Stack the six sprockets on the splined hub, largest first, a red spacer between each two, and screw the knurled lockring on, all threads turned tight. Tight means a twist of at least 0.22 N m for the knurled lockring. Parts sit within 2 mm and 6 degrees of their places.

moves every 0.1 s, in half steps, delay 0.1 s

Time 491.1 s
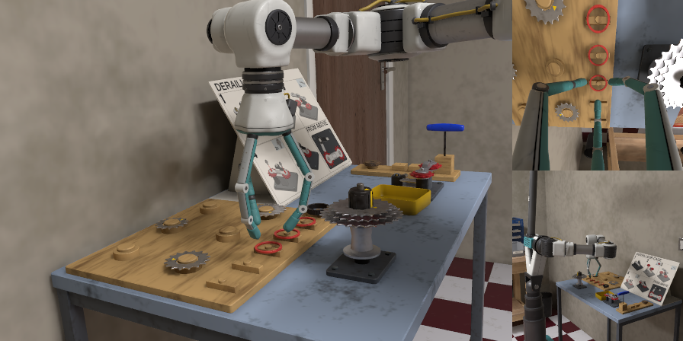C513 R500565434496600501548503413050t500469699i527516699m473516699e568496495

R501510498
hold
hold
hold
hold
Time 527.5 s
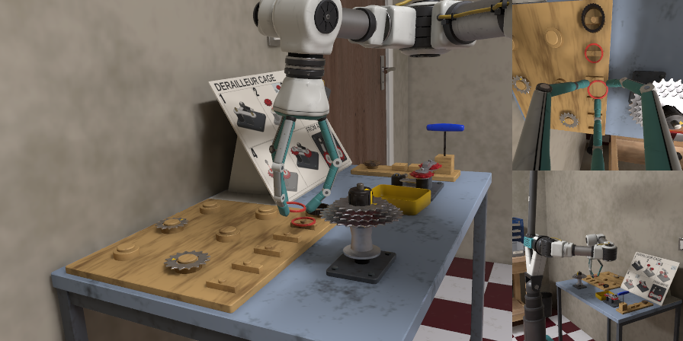C513 R512559444485599504549511413039t500475699i522513699m477514699e586494503

R580422425502496501500e492462498
R578436424498496490500e476464491
R571458429495496478500e464478487
R560478438493498472500
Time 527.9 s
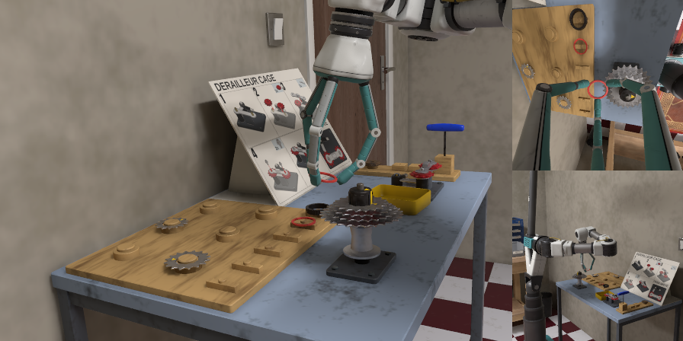C513 R522547435479598506549515414039t500475699i522513699m477514699e586486503

R544504454492498470500i494496498m507497498
R528526469493498472500
R515536483494498480500
R506532492497498488500
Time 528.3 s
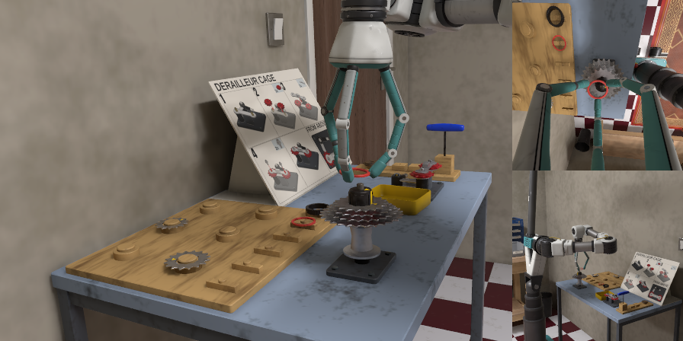C513 R533544426495600502552504415039t500475699i522513699m477514699e579485500

R503522495
hold
hold
hold
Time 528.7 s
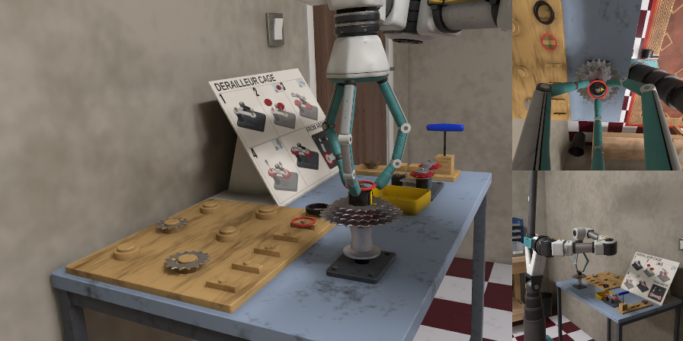C513 R534549425500600500553500415039t500475699i522513699m477514699e578488500

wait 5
R502502496
Rm505496498
R502506496
R502508496
R502508496
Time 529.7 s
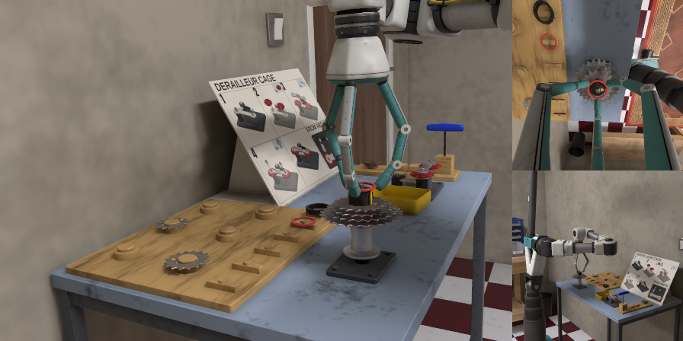C513 R534549425500600500553500415039t500475699i522513699m477514699e578488500

R500508496
R500508496
R500508496
R502508496
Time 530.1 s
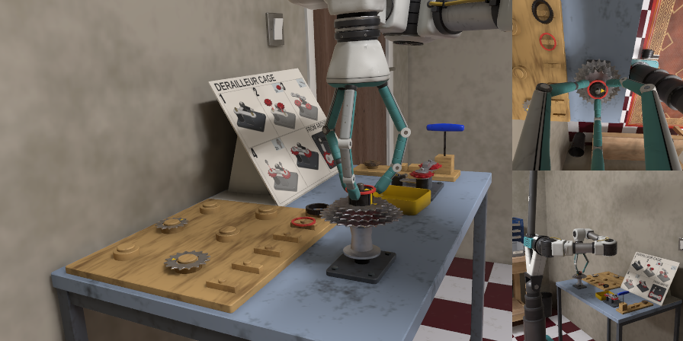C513 R534550425500600500553500415039t500475699i522513699m477514699e578489500

R502506496
R502506496
hold
hold
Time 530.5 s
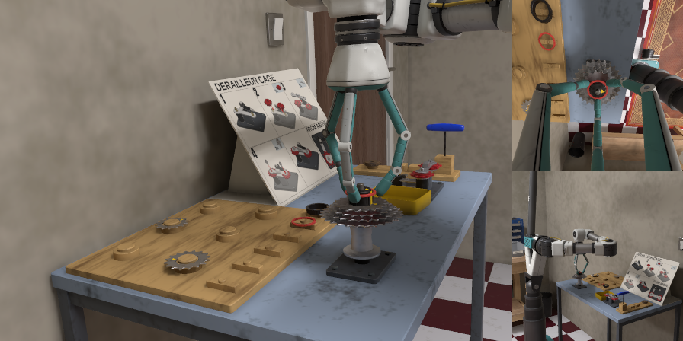C513 R534551425500600500553500415039t500475699i522513699m477514699e578489500

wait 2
R502502496
R502506496
R502508496
R502510496t500503499i495497499m505498499
